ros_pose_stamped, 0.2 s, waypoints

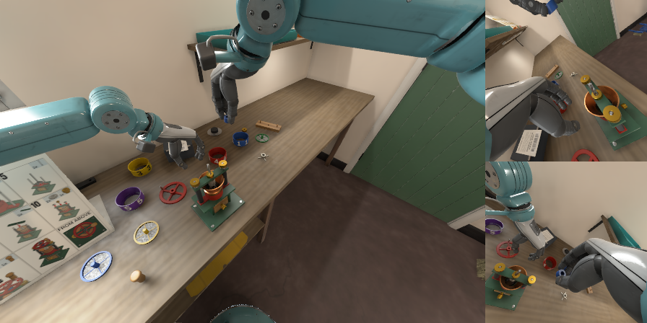R 506 34 333, 0 0 -100, 87 50 0, 10, tips 15 34 124, 24 60 125, 6 59 125. L 512 153 182, -5 -7 -100, -77 64 0, 36, tips 15 -21 124, 23 -72 125, 6 -72 125. Base. Head 0 45. Camera 166 0 522, 71 0 -71, 0 -100 0
right_pose: {position: {x: 0.5063, y: 0.0339, z: 0.3327}, orientation: {x: 0.501, y: 0.865, z: -0.001, w: 0.001}}
right_gripper: {position: 0.0100}
right_thumb: {thumb_x: 0.0148, thumb_y: 0.0344, thumb_z: 0.1243}
right_index: {index_x: 0.0241, index_y: 0.0598, index_z: 0.1249}
right_middle: {middle_x: 0.0062, middle_y: 0.0590, middle_z: 0.1248}
left_pose: {position: {x: 0.5123, y: 0.1533, z: 0.1818}, orientation: {x: 0.427, y: -0.903, z: 0.020, w: 0.039}}
left_gripper: {position: 0.0362}
left_thumb: {thumb_x: 0.0153, thumb_y: -0.0212, thumb_z: 0.1242}
left_index: {index_x: 0.0233, index_y: -0.0723, index_z: 0.1250}
left_middle: {middle_x: 0.0064, middle_y: -0.0725, middle_z: 0.1251}
base: {forward: 0.0000, left: 0.0000, turn_left: 0.000}
head: {pan: 0.001, tilt: 0.785}

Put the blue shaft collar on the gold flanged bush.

right_pose: {position: {x: 0.4909, y: 0.0643, z: 0.2943}, orientation: {x: 0.501, y: 0.866, z: 0.000, w: 0.000}}
right_gripper: {position: 0.0000}
right_thumb: {thumb_x: 0.0179, thumb_y: 0.0424, thumb_z: 0.1223}
right_index: {index_x: 0.0231, index_y: 0.0551, index_z: 0.1235}
right_middle: {middle_x: 0.0061, middle_y: 0.0572, middle_z: 0.1246}
left_pose: {position: {x: 0.5128, y: 0.1701, z: 0.1699}, orientation: {x: 0.502, y: -0.863, z: 0.029, w: 0.045}}
left_gripper: {position: 0.0361}
left_thumb: {thumb_x: 0.0150, thumb_y: -0.0207, thumb_z: 0.1242}
left_index: {index_x: 0.0233, index_y: -0.0724, index_z: 0.1250}
left_middle: {middle_x: 0.0066, middle_y: -0.0729, middle_z: 0.1252}
base: {forward: -0.0001, left: 0.0001, turn_left: 0.000}
